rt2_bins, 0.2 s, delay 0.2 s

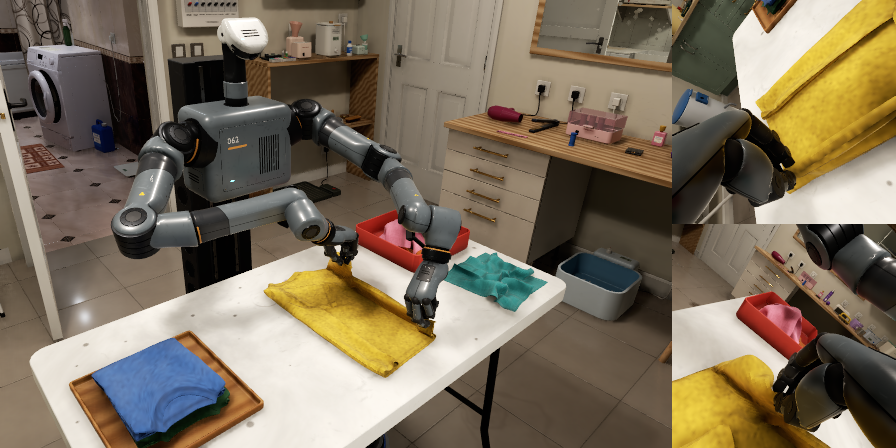R 451 33 89, -2 23 -97, -5 97 23, 0, tips 17 43 120, 24 57 123, 6 56 122, -14 42 56. L 714 44 50, 15 19 -97, -15 97 17, 0, tips 17 -40 122, 24 -56 124, 6 -54 124, -14 -43 56. Base. Camera 1250 -775 735, -64 63 -43, 69 73 4

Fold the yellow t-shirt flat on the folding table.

0 128 112 122 139 128 130 255 128 128 128 128 128 128 128 128 128 128 128 128 128 119 125 141 125 130 255 128 128 128 128 128 128 128 128 128 128 128 128 128 128 128
